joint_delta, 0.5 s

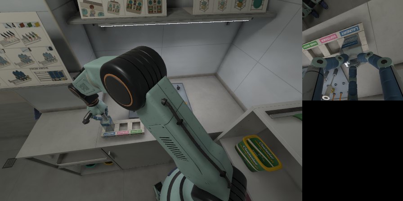R joints -34 37 85 -7 54 13, 475 309 991, 3 -4 -100, 90 43 1, 23, tips 0 -18 145, 18 10 146, -17 10 145. Torso joints 312. Base. Camera 41 182 1561, 61 -24 -76, -37 -93 0

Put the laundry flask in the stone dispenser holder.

R501513501499487501497t500529482i464478469m535479472 B500500500
